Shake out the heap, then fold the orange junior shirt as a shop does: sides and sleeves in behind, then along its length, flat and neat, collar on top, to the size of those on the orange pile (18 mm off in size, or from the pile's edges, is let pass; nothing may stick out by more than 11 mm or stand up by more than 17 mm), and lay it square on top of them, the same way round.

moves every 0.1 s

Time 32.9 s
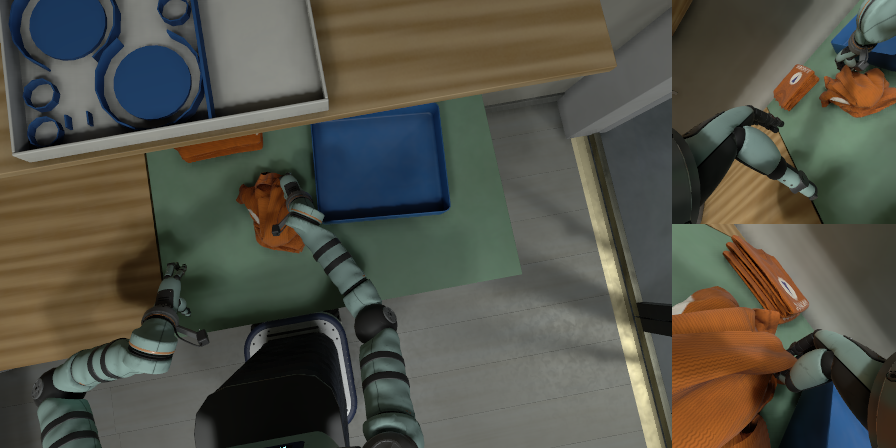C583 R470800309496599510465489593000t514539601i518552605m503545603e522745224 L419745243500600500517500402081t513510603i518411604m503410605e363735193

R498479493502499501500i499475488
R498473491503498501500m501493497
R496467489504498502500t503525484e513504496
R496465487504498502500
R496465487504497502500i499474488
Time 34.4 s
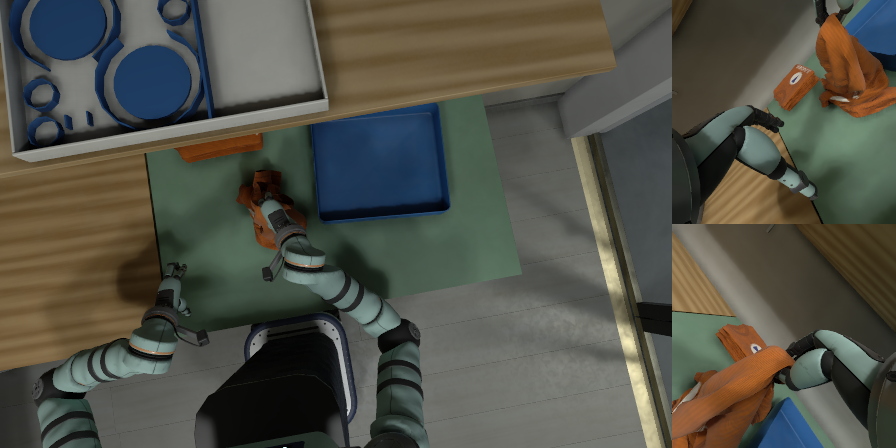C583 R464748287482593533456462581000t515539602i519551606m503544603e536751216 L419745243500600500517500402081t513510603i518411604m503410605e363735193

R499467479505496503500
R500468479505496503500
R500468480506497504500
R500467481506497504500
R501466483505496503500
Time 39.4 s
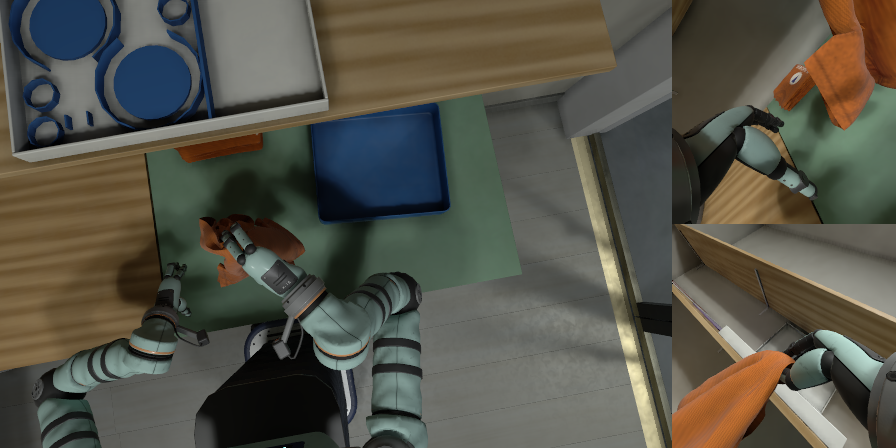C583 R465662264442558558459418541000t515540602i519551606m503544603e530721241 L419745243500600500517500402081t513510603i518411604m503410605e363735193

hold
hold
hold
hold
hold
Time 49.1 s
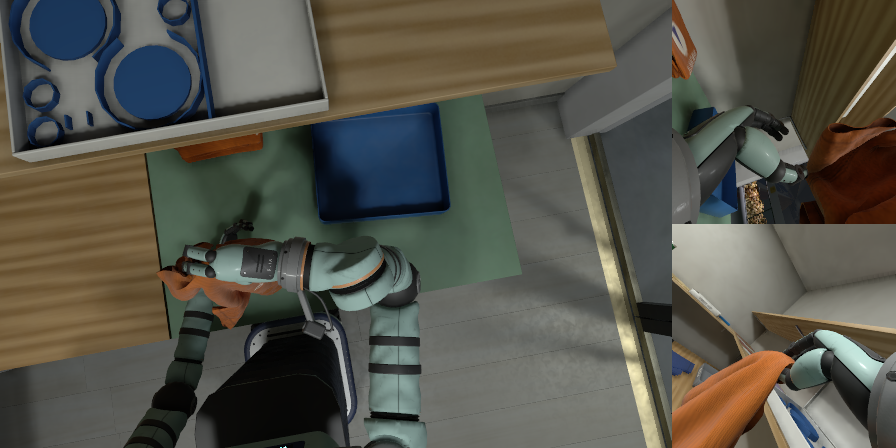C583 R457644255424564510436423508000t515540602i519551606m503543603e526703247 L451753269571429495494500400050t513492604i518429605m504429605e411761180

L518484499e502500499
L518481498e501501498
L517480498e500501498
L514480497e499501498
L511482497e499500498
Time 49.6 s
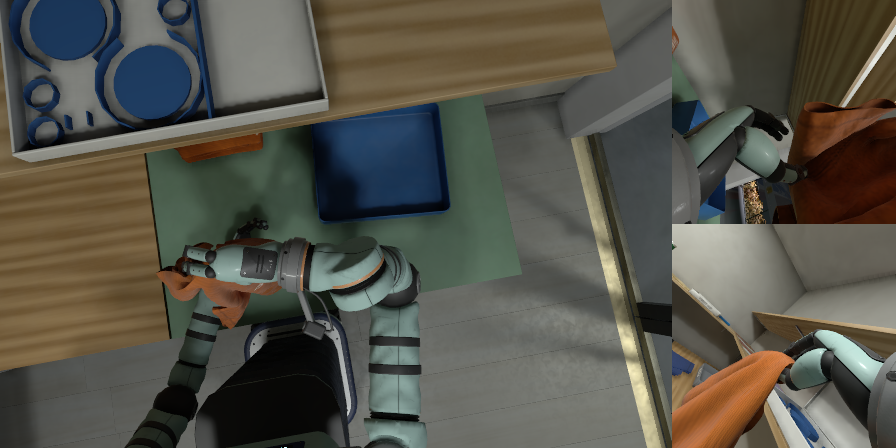C583 R457644255424564510436423508000t515540602i519551606m503543603e527703247 L459744269571429495494500400050t513492604i518429605m504429605e412761178

L509486497e499500500
L506489498e498500501
L502493498
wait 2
Lt500497500i500502500m500503500
Lt500495500m500501500
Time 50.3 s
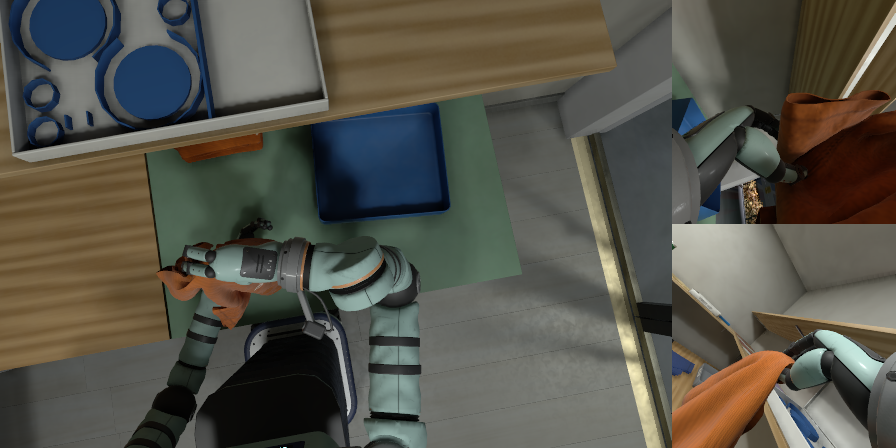C583 R457644255424564510436423508000t515540602i519551606m503543603e527703247 L462739268571429495494500400050t513492604i518429605m504429605e411761178

Lt501486499i500508499m500504499
Lt500498500i500501500m500501500
Lt500490499i500507499m500505499
Lt499503500i500501500m500501500
Lt500498500i500503500
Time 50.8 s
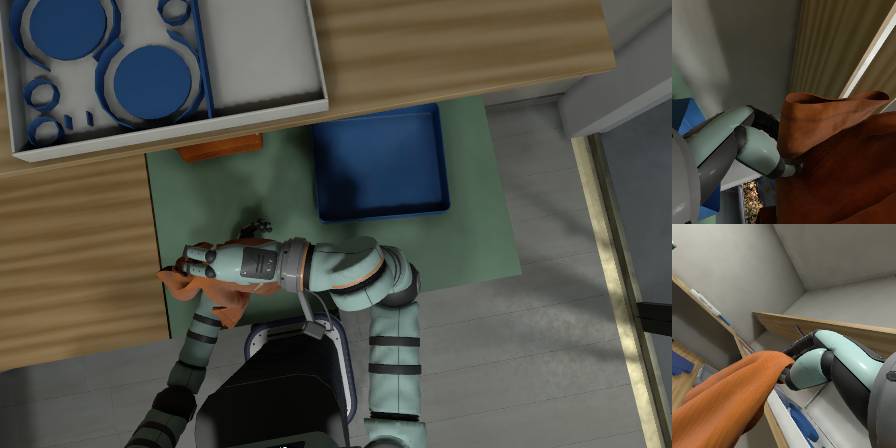C583 R457644255424564510436423508000t515540602i519551606m503543603e527703247 L462739268571429495494500400034t513482604i518436605m504434605e411761178

Lt501488498i500509499m500504500
Lt500500501i500503501m500504501
hold
Lt500498500i500503500m500502500
Lt501484496i500511497m500505498
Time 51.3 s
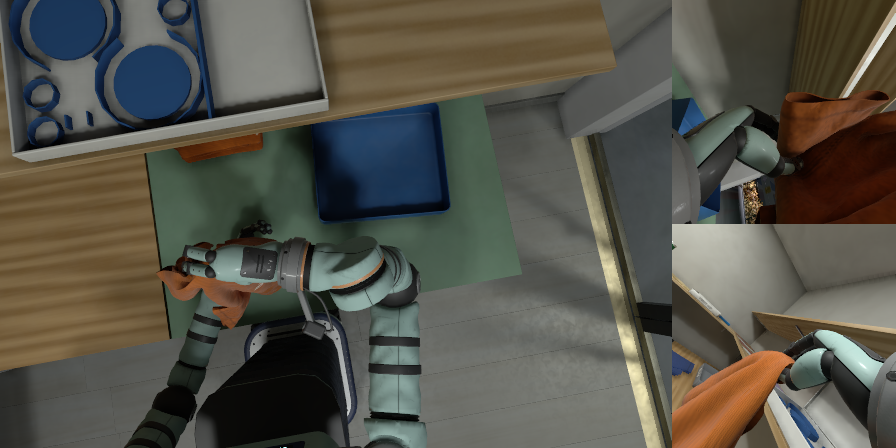C583 R457644255424564510436423508000t515540602i519551606m503543603e527703247 L462739268571429495494500400030t513481605i518440606m504437605e411761178

Lt500499500i500502500m500504500
Lt500495499i500504499m500503500
Lt499505502i500498501
Lt500504501i500499500m500499500
Lt501492498i500506499m500504499
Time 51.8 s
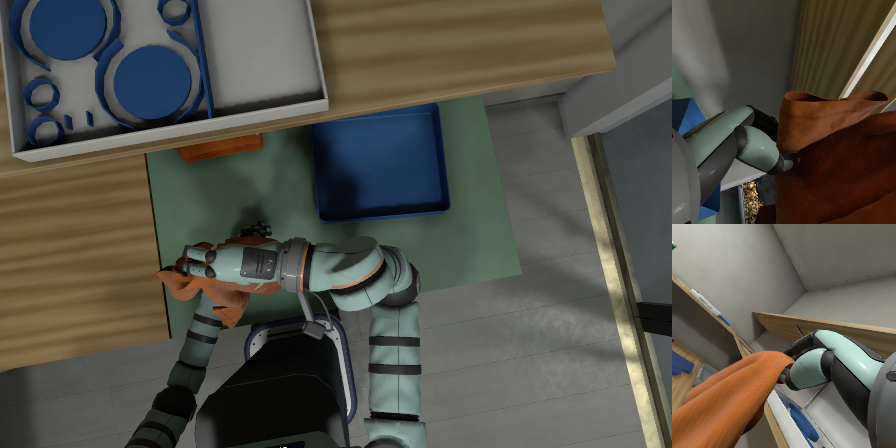C583 R457644255424564510436423508000t515540602i519551606m503543603e527703247 L462739268571429495494500400020t513476604i518445605m504441605e411761178

Lt500501500i500500501m500502500
Lt500498500i500500501m500501500
Lt501489496i500506498m500504499
Lt503474489i499517493m500508497
Lt504469484i499521490m500511496
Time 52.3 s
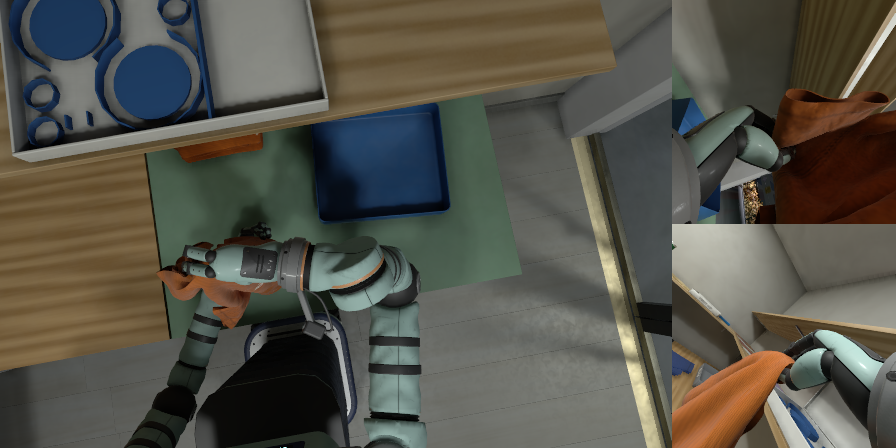C583 R457644255424564510436423508000t515540602i519551606m503543603e527703247 L462739268571429495494500400000t514463601i517452603m504448603e411761178

Lt503477487i499516492
Lt504478487i499518492m500506498
Lt503479488
Lt503479488m500505499
Lt503478487i496519491m500506498
Li496520490
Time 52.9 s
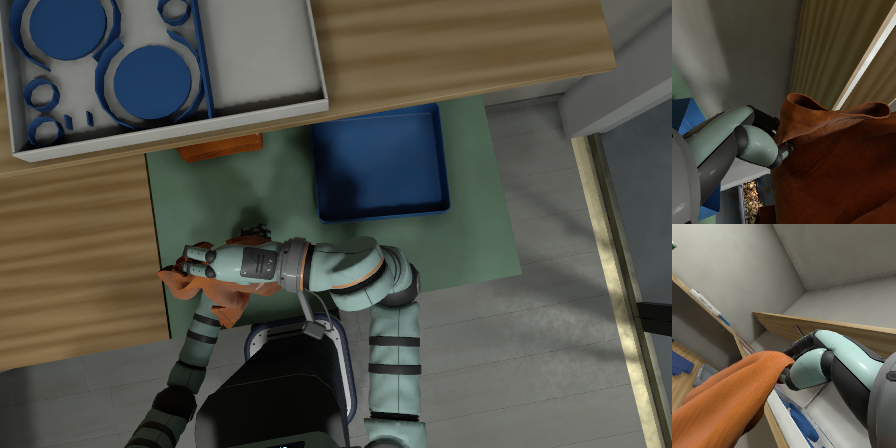C583 R457644255424564510436423508000t515540602i519551606m503543603e527703247 L462739268571429495494500400000t513459600i520452604m503452602e411761178

Lt504477486i497521489m501507497
hold
hold
Li498522489
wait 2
Lm500508497
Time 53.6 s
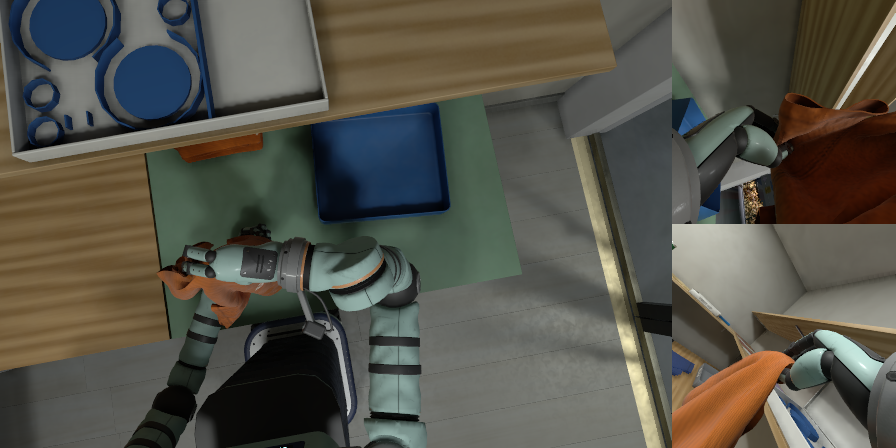C583 R457644255424564510436423508000t515540602i519551606m503543603e527703247 L462739268571429495494500400000t513459601i519452605m503453603e411761178

Li497522489
hold
Lt504476485
Li498523489
hold
Li498523488
R502498499 L499498499500500501500t505475484m501508496
R507498500 L498497498500501504500i498524487
R513500501500501500500 L497494497501501507500
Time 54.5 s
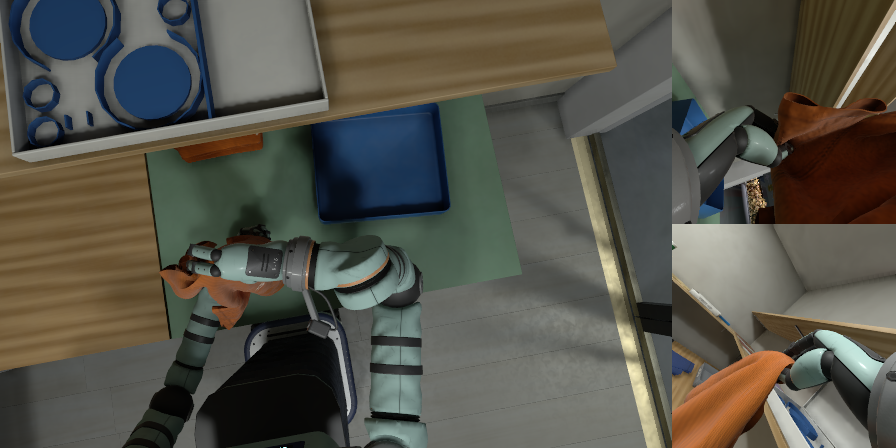C583 R459644255424564510436423508000t515540602i519551606m503543603e528703247 L462739268572431495493500400000t513459601i518452605m503453603e410761178

R519501501 L495493497501501510500e485500499
R523503502500502499500 L493491496501501512500i497523488e483500499
R526505503e517507496 L492489496502501514500e475498501
R528507503500502499500e518509495 L492488496502501515500
R527508503500502499500e520510494 L491488496502501515500
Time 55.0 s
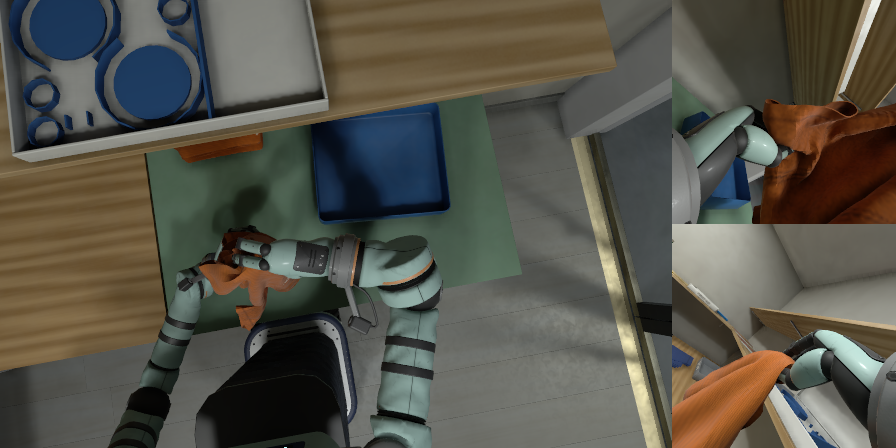C583 R474648258425565513436424511000t515540602i519551606m503543603e537706245 L459735267588453492491501400000t513459601i519452605m504453603e397761178

R526510503500502499500e520511493 L491487496501502515500
R526512503500502499500e519512492 L492486496501502515500
R526512503500502499500e517512491 L492486495502501515500
R525513502500502499500e517512490 L492485495502502515500
R524514501500502499500e516513490 L492485496502502515500
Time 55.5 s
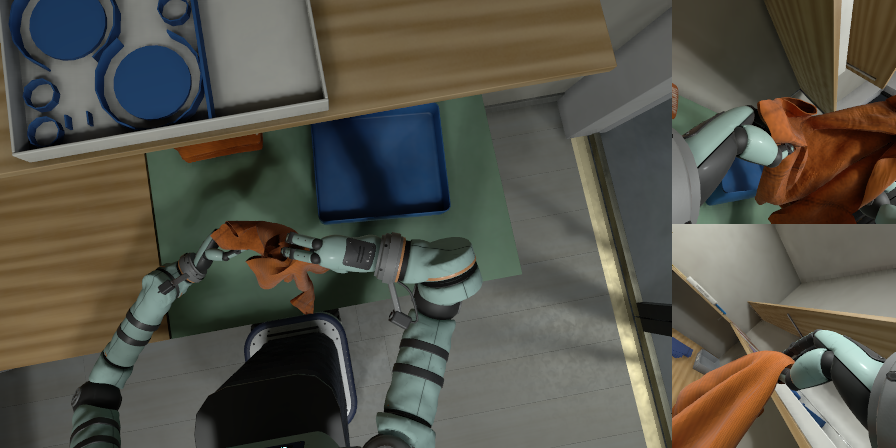C583 R488655260426566517436425514000t515540602i519551606m503543603e548713240 L455729265597481488488500401000t513459601i519452605m504453603e374750184

R523515501499502498500e515514489 L492485496502502516500
R522516501 L492484495502502516500
R522516501500502498500 L492483495502502515500
R521518501 L493484495502502515500
R521520500499502498500 L493482495503502515500
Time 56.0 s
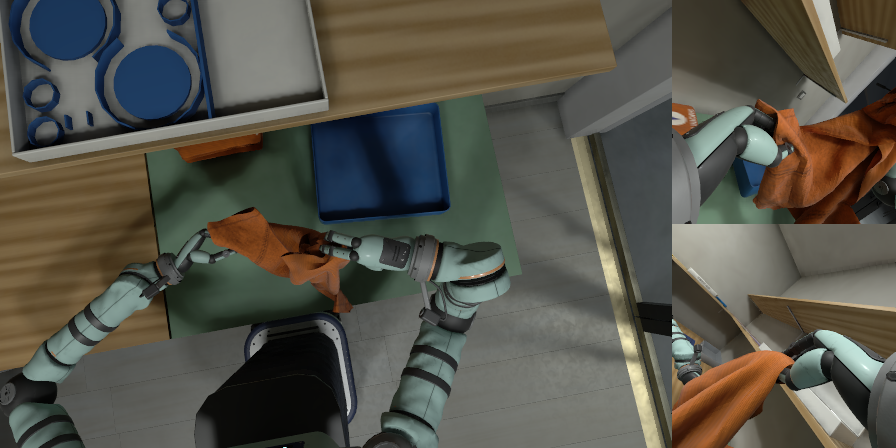C583 R501666261429568519435426517000t515540602i519551606m503543603e556721233 L450722263598511485485501401000t513459601i519452605m504453603e354725193

R521523500499502498500e509518485 L493481494503503515500
R520525500500502498500e507519485 L493481494503503515500
R519528500499502497500e507520482 L493481494503503515500
R519531500499502497500e506521480 L493480493503503515500
R518532499500502497500e505522479 L493479493503502515500
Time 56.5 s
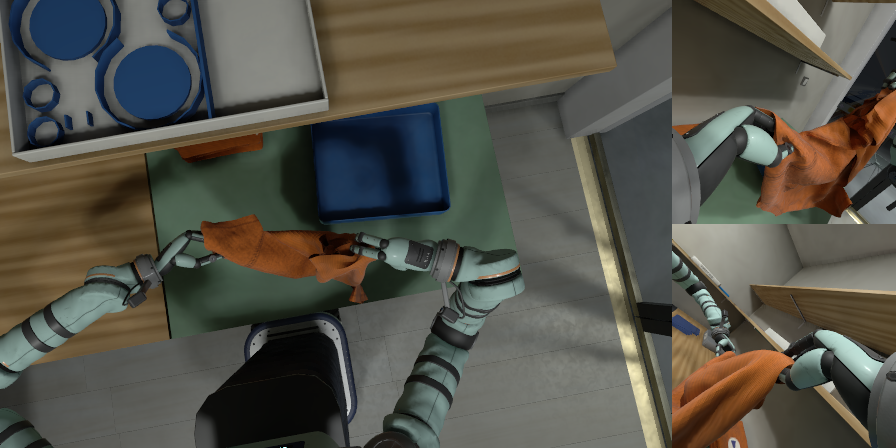C583 R512683262432570521433429520000t515540602i519551606m503543603e560733223 L446713260590539482480501402000t513459601i519452605m504453603e346696197

R517534499e503522478 L494480493503502516500
R517536499499501498500e501522477 L494478492503503516500
R517538500499502497500e499521477 L494478492503503515500
R515536499499502497500e497520478 L494480493502502514500
R512532498499502498500 L495481494502502512500
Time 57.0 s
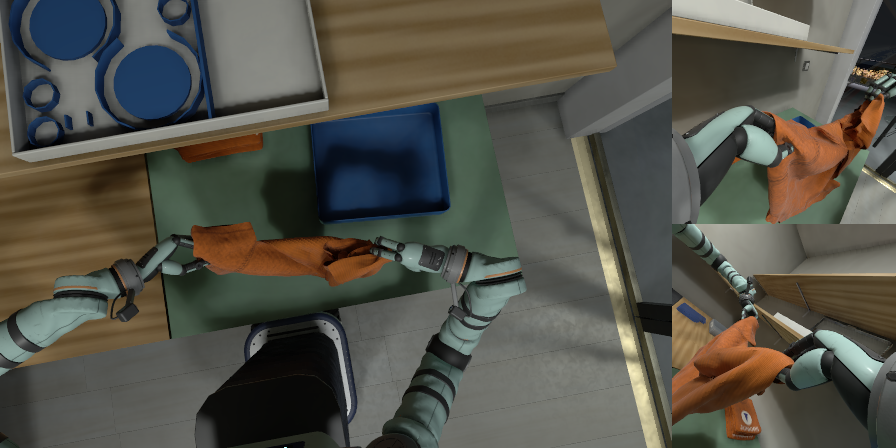C583 R521704262435573522431432524000t515540602i519551606m503543603e560745210 L442703257575564482476500403000t513459601i519452605m504453603e346676195

R509526499 L496484494502502510500
R506519499500501498500 L497488495502501507500
R504510499 L498493497501501504500
hold
R499499499 L499498499
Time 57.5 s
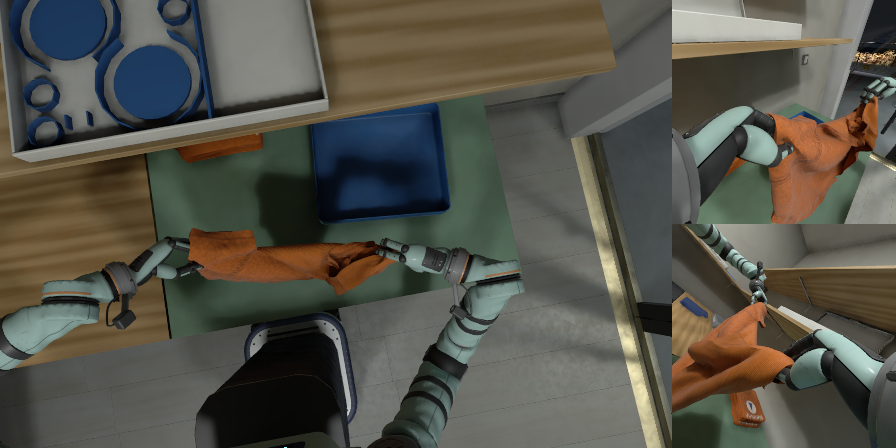C583 R524711262437574523430433525000t515540602i519551606m503543603e559750204 L441699255568571481474500403000t513459601i519452605m504453603e347670195

hold
hold
R500498498
hold
R500497498
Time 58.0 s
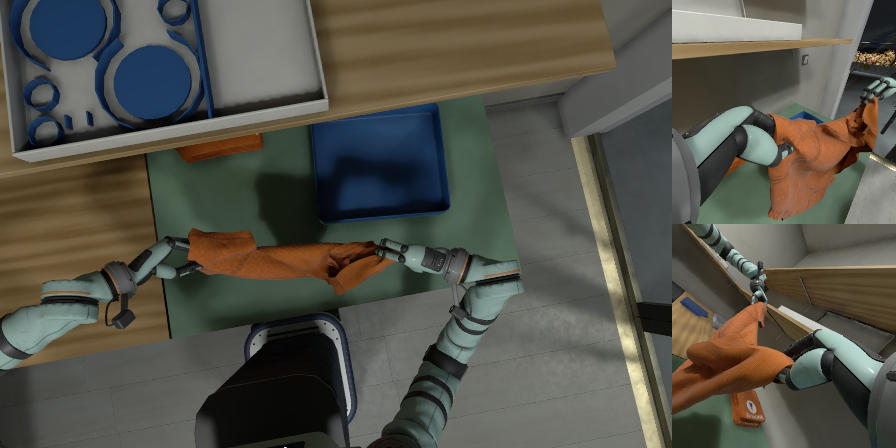C583 R524711262437574523430433525000t515540602i519551606m503543603e559750203 L441699255568571481474500403000t513459601i519452605m504453603e347670195

hold
hold
hold
hold
hold
